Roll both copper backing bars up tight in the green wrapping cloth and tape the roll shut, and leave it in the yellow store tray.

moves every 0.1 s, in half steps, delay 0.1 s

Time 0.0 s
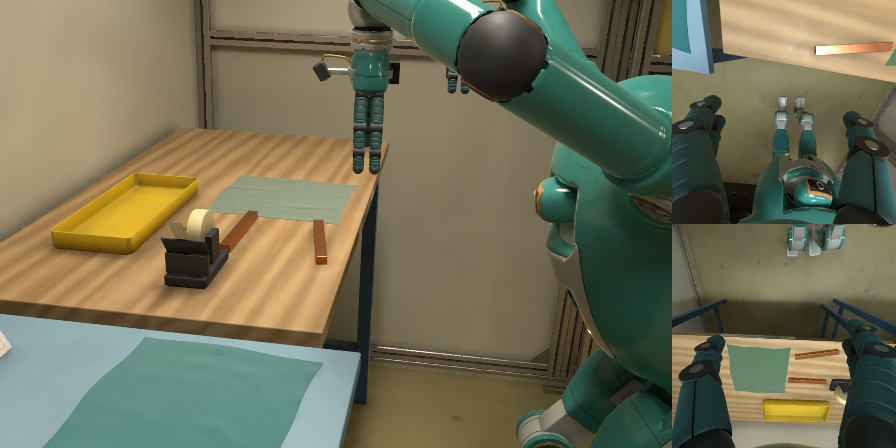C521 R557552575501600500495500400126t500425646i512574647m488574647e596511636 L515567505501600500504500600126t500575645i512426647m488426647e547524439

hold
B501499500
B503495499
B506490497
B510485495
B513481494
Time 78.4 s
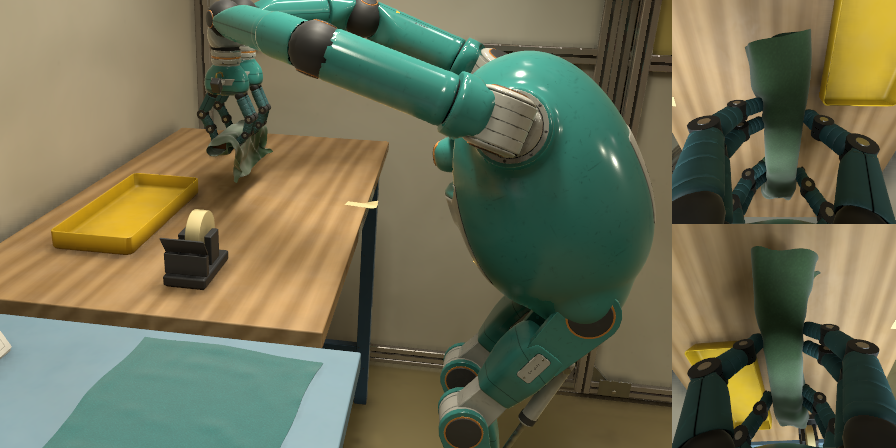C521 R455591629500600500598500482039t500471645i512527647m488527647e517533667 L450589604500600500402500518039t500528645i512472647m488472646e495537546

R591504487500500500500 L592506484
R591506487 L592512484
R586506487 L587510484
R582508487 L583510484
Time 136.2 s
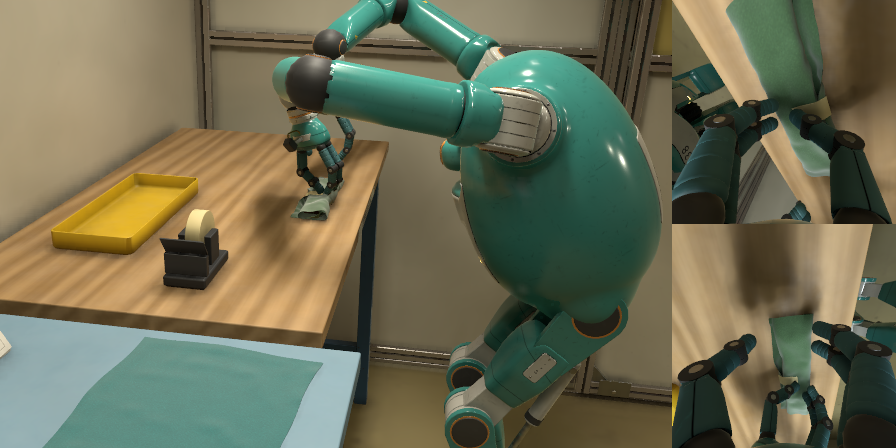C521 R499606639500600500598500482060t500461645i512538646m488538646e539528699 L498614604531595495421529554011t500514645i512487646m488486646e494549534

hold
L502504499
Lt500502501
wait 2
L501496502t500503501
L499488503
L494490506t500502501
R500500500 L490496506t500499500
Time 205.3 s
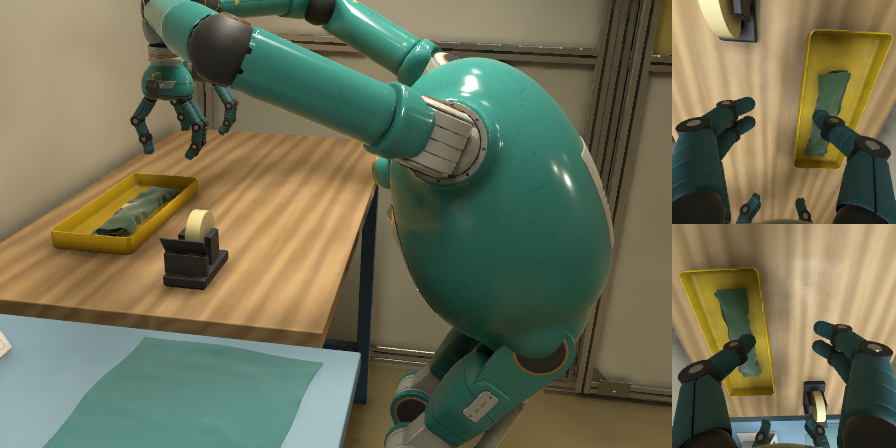C521 R438582595500600500599500485063t500460646i512539647m488539647e493525645 L431581550500600500401500515062t500540645i512461647m488460646e466530484

hold
hold
hold
hold
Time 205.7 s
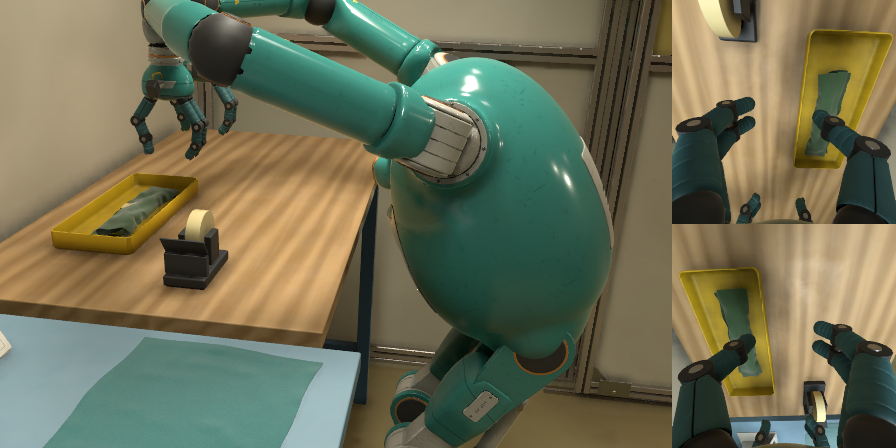C521 R438582595500600500599500485063t500460646i512539647m488539647e493525645 L431581550500600500401500515062t500540645i512461647m488460646e466530484

hold
hold
hold
hold
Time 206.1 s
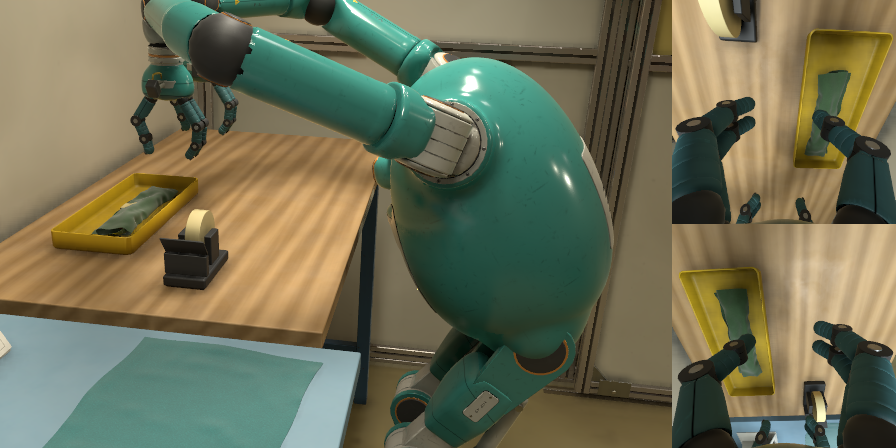C521 R438582595500600500599500485063t500460646i512539647m488539647e493525645 L431581550500600500401500515062t500540645i512461647m488460646e466530484

done
